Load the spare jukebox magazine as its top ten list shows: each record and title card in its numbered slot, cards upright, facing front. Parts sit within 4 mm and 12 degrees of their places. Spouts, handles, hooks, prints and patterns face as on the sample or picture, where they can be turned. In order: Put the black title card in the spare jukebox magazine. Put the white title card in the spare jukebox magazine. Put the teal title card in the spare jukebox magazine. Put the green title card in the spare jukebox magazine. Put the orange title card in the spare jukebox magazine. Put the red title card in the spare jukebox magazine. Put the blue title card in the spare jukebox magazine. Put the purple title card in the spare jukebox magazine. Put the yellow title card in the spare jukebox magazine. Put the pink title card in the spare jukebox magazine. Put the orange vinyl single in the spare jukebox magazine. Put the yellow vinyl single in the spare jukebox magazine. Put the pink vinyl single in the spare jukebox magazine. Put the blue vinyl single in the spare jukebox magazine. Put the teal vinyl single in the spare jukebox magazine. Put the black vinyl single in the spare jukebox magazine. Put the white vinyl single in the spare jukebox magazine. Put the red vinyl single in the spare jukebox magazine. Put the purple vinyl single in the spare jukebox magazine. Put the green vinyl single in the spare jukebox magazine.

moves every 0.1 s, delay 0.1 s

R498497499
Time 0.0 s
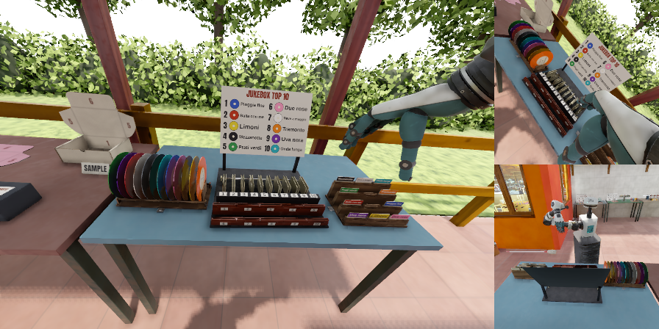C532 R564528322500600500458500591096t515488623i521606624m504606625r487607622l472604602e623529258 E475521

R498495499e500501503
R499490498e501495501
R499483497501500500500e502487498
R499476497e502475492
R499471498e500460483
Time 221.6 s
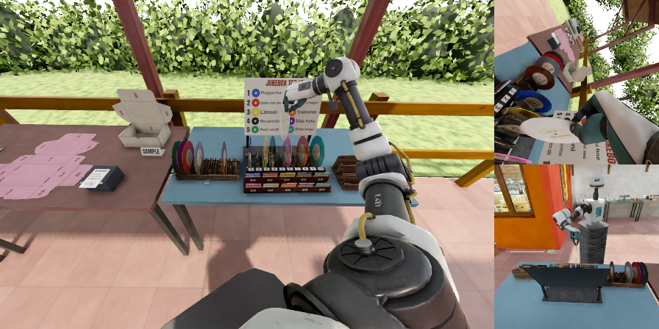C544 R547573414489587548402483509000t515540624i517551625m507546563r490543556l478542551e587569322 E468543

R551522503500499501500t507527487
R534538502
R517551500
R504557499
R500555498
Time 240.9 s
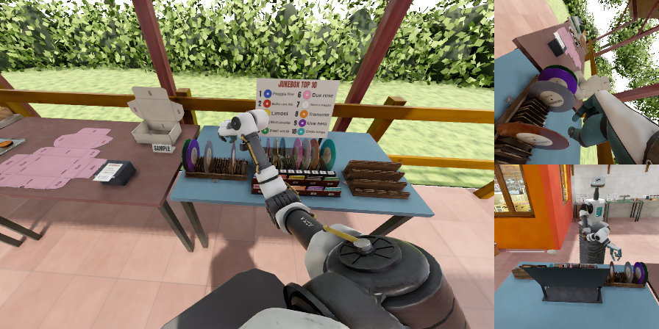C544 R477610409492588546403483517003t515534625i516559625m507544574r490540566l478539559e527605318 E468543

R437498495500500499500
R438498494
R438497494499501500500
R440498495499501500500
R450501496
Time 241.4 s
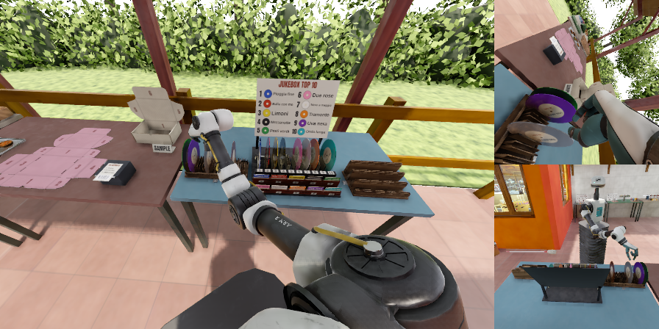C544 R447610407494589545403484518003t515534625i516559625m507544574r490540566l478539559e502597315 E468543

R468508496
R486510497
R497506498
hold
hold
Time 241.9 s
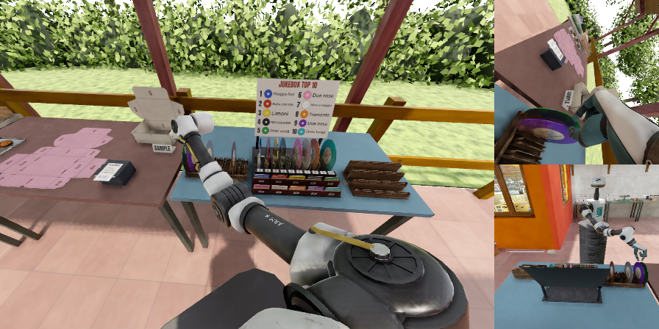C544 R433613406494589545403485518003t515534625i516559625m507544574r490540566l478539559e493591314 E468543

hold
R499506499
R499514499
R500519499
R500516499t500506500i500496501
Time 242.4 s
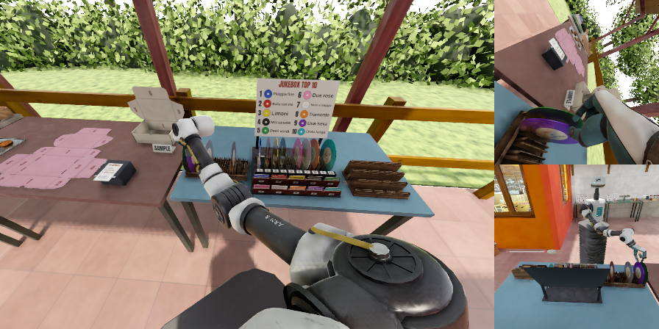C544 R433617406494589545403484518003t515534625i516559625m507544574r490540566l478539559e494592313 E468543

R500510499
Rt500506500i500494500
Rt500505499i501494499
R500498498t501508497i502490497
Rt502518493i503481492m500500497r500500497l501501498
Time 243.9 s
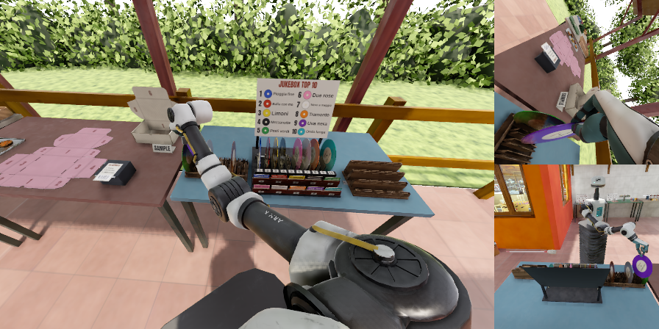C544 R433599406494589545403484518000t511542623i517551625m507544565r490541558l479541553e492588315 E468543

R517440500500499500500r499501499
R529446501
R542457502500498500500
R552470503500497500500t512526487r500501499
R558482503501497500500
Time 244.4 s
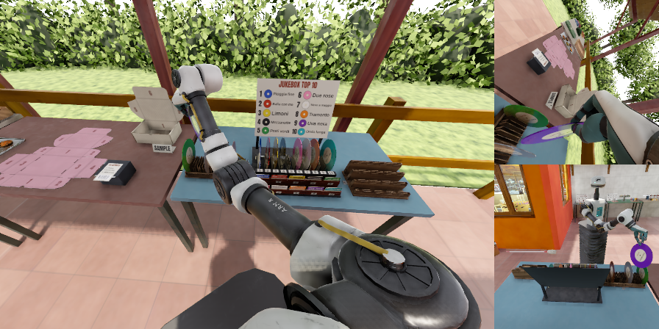C544 R446575407493589545403484516000t511543623i517551625m507545563r490542557l478541551e495579323 E468543

R561492503501497500500
R561496503501497500500
R562499503500496500500
R561499503500496500500t513526487r500501500
R562498503500497500500
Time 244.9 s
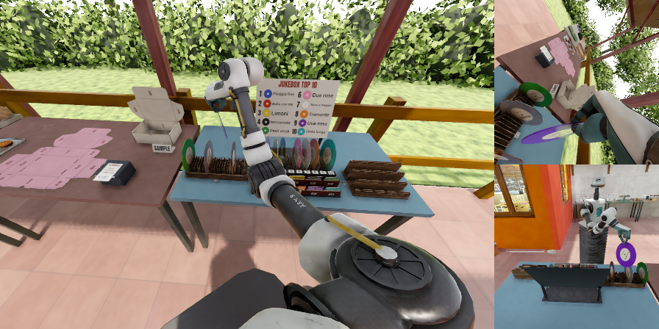C544 R475572410490588546402484511000t511543623i517551625m507545563r490542556l478541551e516584330 E468543

R562498503501497501500
R562498503501497501500
R563498503501496500500
R562497503500496500500t514527487i505475487
R562498503500497500500
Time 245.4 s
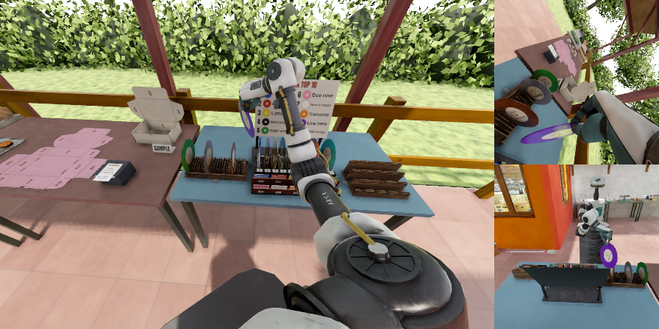C544 R505572412487588546402483505000t512543623i517551625m507545563r490543556l478541551e547584333 E468543

R561498503500497501500
R561498503501497501500
R562498502501497501500
R561498502501497500500t515527486i505476487
R559498502501497500500
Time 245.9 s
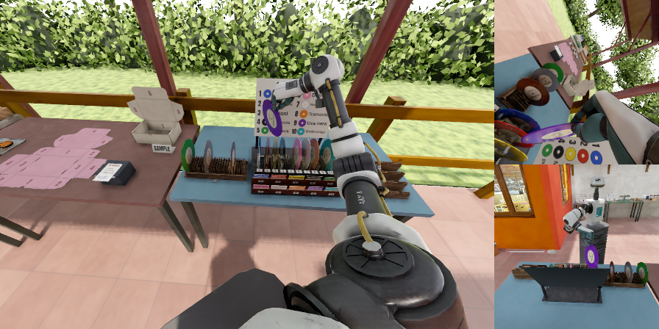C544 R534572414484587546402482500000t512542623i517551625m507545563r490543556l478541551e574575328 E468543

R551497502501497500500
R538498501
R522498500500499500500
Rt516527486
hold
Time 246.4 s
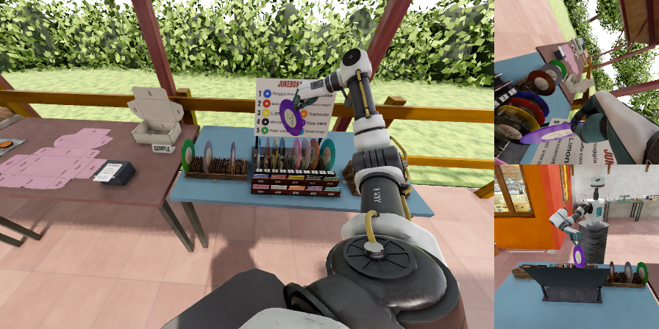C544 R554572416482587546402481496000t512543623i517551625m507545563r490543556l478541551e583567326 E468543

hold
hold
B500499499
B500493489
B500483472
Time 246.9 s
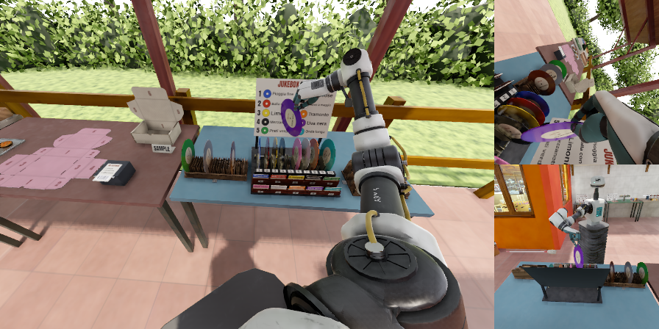C544 R554572416482587546402482496000t513542623i517552625m507545563r490543556l478541551e583567326 E468543

R503499499 B499473455
B499468447
B499470450
B499478463
B499490483
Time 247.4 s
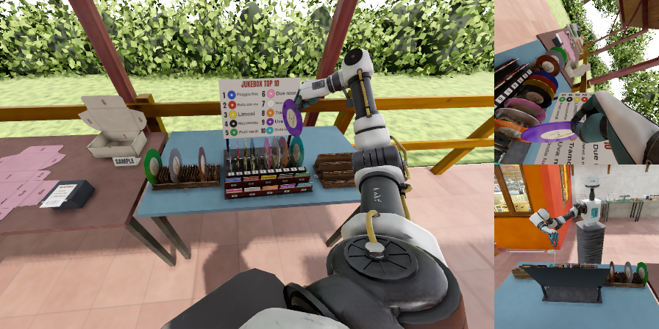C545 R554573416482587546402481497000t513542624i517552625m507545563r490543556l478541551e579567325 E468543

hold
hold
hold
R504501501500500500500
hold
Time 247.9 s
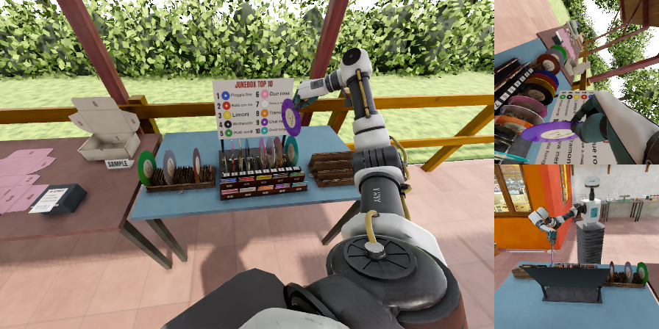C544 R554572416482587546402482496000t513542624i517552625m507545563r490543556l478541551e584567326 E469543

hold
R499497497
hold
hold
hold
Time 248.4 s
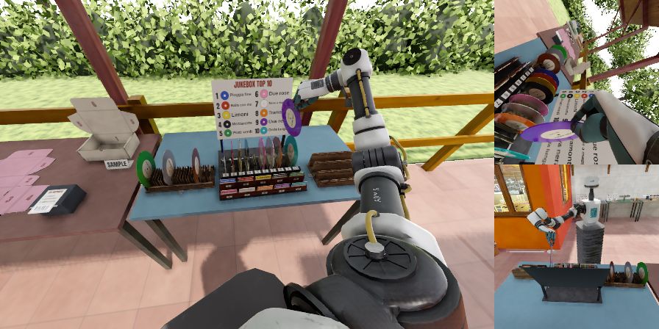C544 R554572416482587546402482496000t513542624i517552625m507545563r490543556l478541551e582567326 E468543

R502510496500500502500
R503524494500499503500
R503542494
R501552496
R499557498
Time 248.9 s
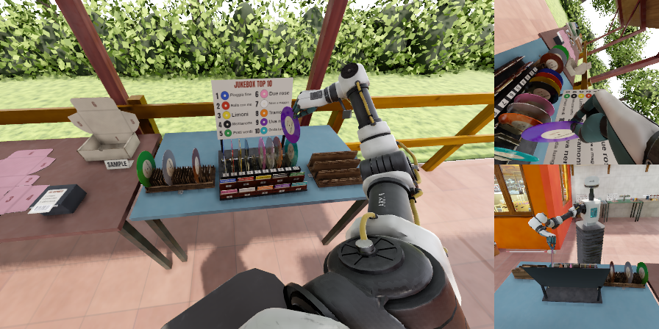C544 R554584415480587546402479495000t513542624i517552625m507545563r490543556l478541551e588568322 E468543

R499556498
R499543498
R499529498
R499513498
hold
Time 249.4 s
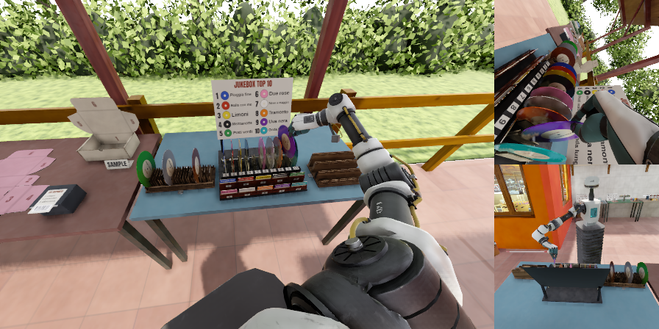C544 R554606415479586546402479495000t513542624i517552625m507545563r490543556l478541551e589575317 E468543

hold
hold
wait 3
R500499498500501500500
R500500498
R500500498
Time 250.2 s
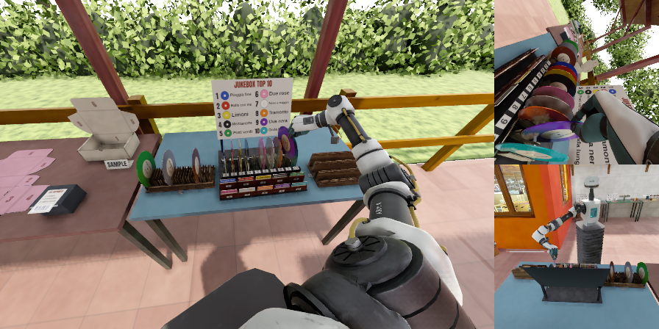C544 R554607415480587546402479496000t513542624i517552625m507545563r490543556l478541551e589576317 E468543

hold
hold
hold
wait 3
R499498499500503501500
R499498498499506503500
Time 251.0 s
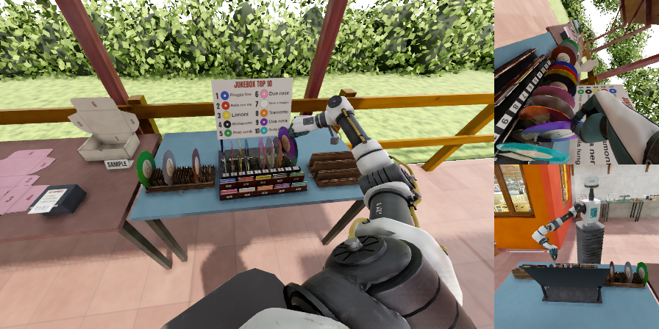C544 R554607415480587546402479496000t513542624i517552625m507545563r490543556l478541551e590576317 E468543

R500498498499510506500
R500497498499512507500
R499498498499511506500
R498498498500507504500
R498498498500503503500
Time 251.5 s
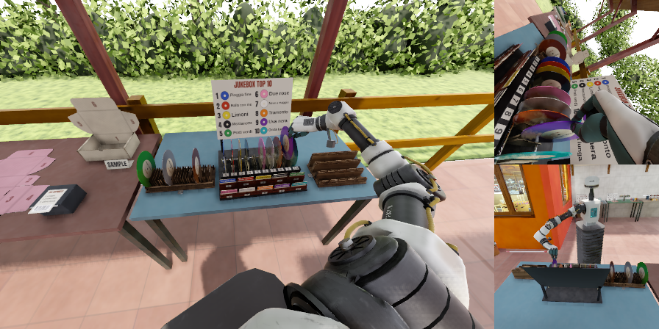C544 R554607415480586547405471512000t513542624i517552625m507545563r490543556l478541551e596572313 E468543

hold
hold
hold
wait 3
R500503499
R500508499
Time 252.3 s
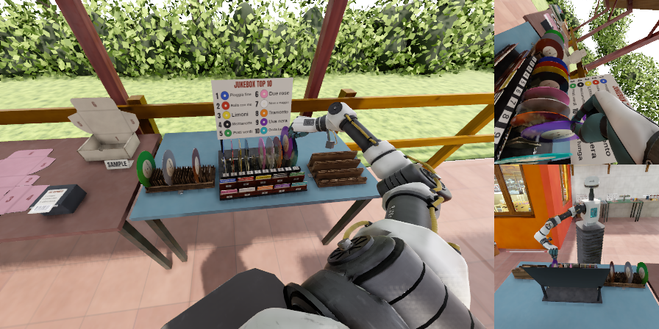C544 R554607415479585547406469514000t514542624i517552625m507545563r490543556l478541551e597571312 E468543

R500513499
R500515498
R500520498
R500524498
R500522499
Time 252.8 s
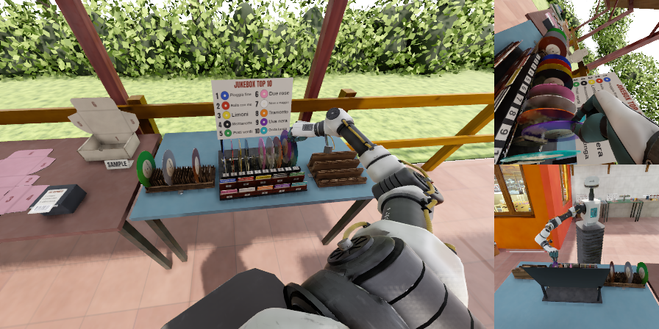C544 R554614415479585547406469514000t514542624i517552625m507545563r490543556l478541551e595575312 E468543

R499516498
R499507498
R499502498
R500498499501500499500
hold
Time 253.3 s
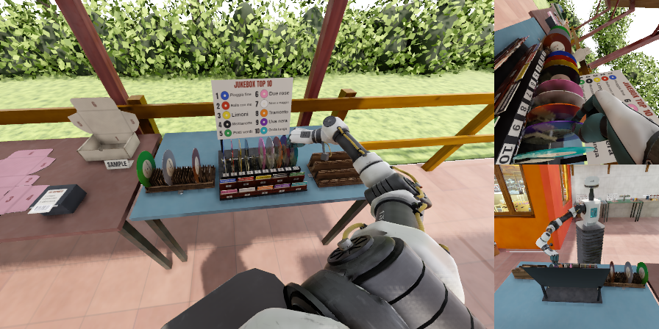C544 R554622415479585547406469514000t514542624i517552625m507545563r490543556l478541551e593579312 E468543

hold
R499498498
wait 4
Rt512521491i503481492
Rt505507498i501493498
Rt500499500i500501500
Rt500497500i499503500
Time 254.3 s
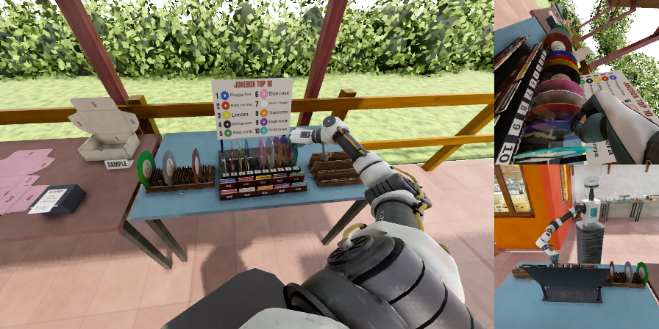C544 R554622415479585548406470513000t513541624i517553626m507545563r490543556l478541551e593579312 E468543

Rt500495500i499505500
Rt502494500i499506499m500499505r500498503l500499501
Rm500499504r500497504l500498505
Rm500499507r500498506l500499504
R499494499m500500504r500499505
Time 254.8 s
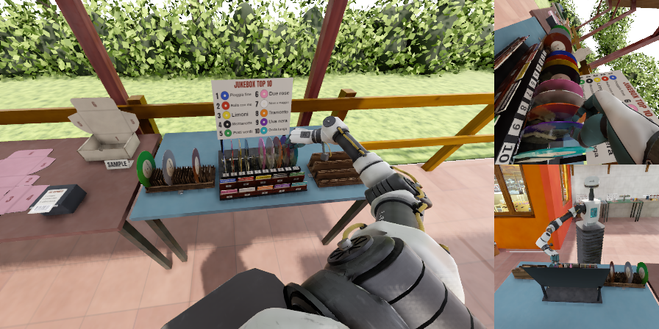C544 R554622415479585548406470513002t514534624i516559625m507544567r490540560l478540554e593579312 E468543

R499485499m499501504r500499503l501500502
R498476498m500500502r500500502
R496471498m500500502r500500502l500500502
R484474497m500500502l500500502
R465482495500500499500r500500502
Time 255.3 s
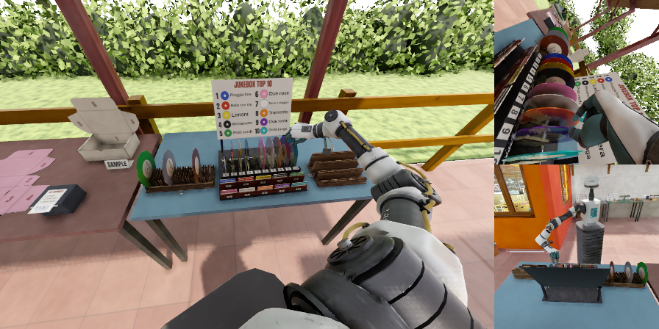C544 R554613415479585548406470513003t515534624i516560625m507544572r490540565l478540557e595575312 E468543

R448491494499499499500m500500502
R438496493499500498500l500500501
R436498494499500498500
R435498493500500498500
R436497493500500498500l501499501
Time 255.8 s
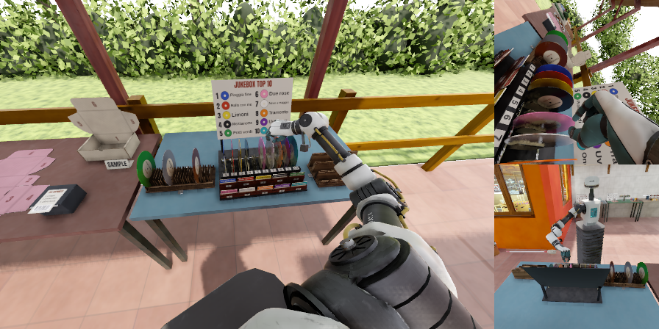C544 R528610412481587546405472513003t515534624i516560625m507544574r490540566l478540559e587586314 E468543

R436497493500500498500
R436497493500500497500
R436498493
R436498493500500497500
R437498493
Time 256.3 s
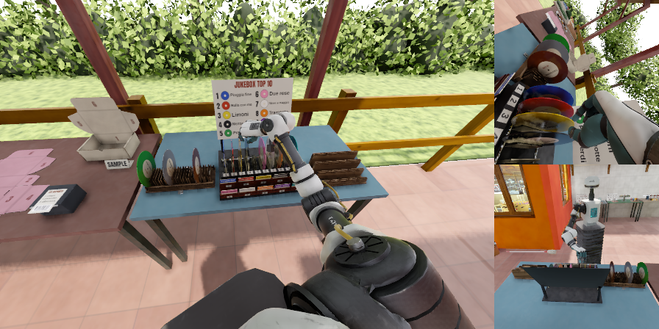C544 R498610409484587546404476513003t515534624i516560625m507544574r490540566l479539560e558603318 E468543

R437497492500500498500
R437498492500500498500
R437497492500500497500
R437498493499500497500
R437497493
